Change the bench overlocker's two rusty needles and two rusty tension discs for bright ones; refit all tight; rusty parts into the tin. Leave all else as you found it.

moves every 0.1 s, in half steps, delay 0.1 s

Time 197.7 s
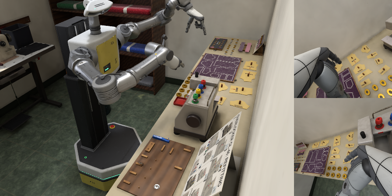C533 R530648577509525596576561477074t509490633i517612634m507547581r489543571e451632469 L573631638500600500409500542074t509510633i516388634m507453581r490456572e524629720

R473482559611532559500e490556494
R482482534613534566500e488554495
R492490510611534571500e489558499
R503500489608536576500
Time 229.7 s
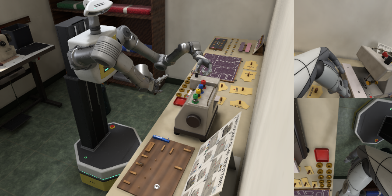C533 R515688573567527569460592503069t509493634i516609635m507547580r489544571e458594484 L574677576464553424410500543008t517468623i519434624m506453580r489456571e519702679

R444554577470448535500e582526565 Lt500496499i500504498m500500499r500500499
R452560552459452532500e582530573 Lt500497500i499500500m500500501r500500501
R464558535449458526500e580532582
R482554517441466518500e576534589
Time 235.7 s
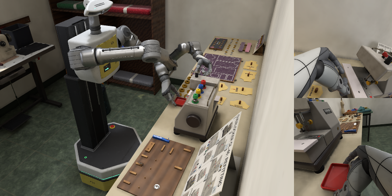C533 R539718572562573472455503411050t511505634i516596635m507547573r489544565e498626553 L575677576464553423410500543004t517464622i518434624m506454580r489456572e519702678

Rr500497499
Rr500497499
Rt503518500
hold
hold
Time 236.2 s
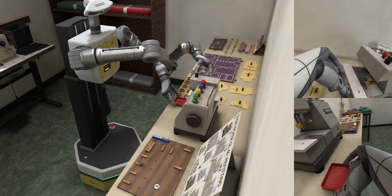C533 R539718572562573472455503411050t511506634i516596636m507547571r489541563e498626553 L575677576464553423410500543004t517464622i518434624m506454580r489456572e519702678

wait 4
R493492504500506500500e499506498
R489488507500512500500e501516496
R489496507500514500500e501524496
R491506505499512498500e502532501
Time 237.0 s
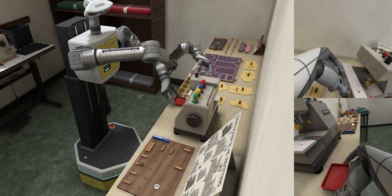C533 R538716573560573468450503413050t511506634i516596636m507547571r489541563e498628553 L575677576464553423410500543004t517464622i518434624m506454580r489456572e519701679

R492508502499508498500e501524502
R496500501e500512500
Re500506500
hold
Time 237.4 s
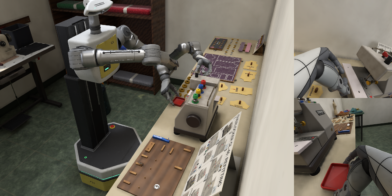C533 R537718573559573465446504416050t511506634i517596636m507547571r489541563e498631553 L574677576464553423410500543004t517464622i518434624m506454580r489456572e519702678

hold
R498498499t502514500i500486500
Rt501505500i500495500
Rt500499500i500501500
hold
Rt500499500i500501500
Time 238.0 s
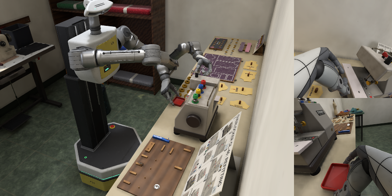C533 R537718573559573465446503416052t511504634i516598635m507547571r489541563e498631553 L575677576464553423410500543004t517464622i518434624m506454580r489456572e519702678

hold
Rt499497500i500503500
Rt499493500i500507500m500500503r500501503
Rt498490500i500510500m500499506r500501505
Rt499493500i500507500m500500507r500502506
Rm500500506r500501505
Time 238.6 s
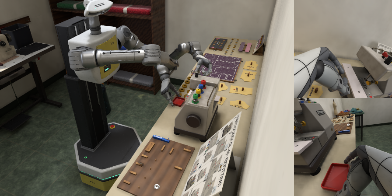C533 R537718573559573465446503416068t509494634i516609635m507547576r489542568e498631553 L574677576464553423410500543004t517464622i518434624m506454580r489456572e519702678

Rr500501503
Rm500500502r500501502
hold
hold
R488474503t500503500i500498500
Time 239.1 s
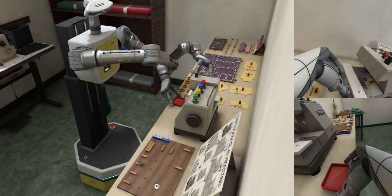C533 R537718573559573465446503416068t509494634i516608635m507547580r489543571e498631553 L574677576464553423410500543004t517464622i518434624m506454580r489456572e519702678

R479452508500496500500t501505500i500497500
R478450504500486500500i500496500
R482462495500474500500t500501500i500499500
R486476487498468501500t500506501i500493501m500500499r500500499
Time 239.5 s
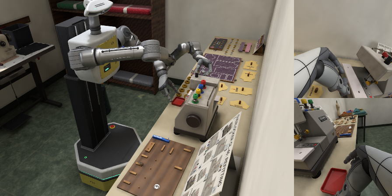C533 R533709574562573472456504410061t510498634i516604636m507547580r489543571e498621550 L574677576464553423410500543004t517464622i518434624m506454580r489456572e519702678

R491488482499464502500t500501500i500499500m500500501r500500501
R493492481499462502500t500506501i500495501m500500499r500500499
R493492481498464501500t500511500i500491501m500500497r500500497
R495492481498464501500t499500500i500500499m499500500r500500501
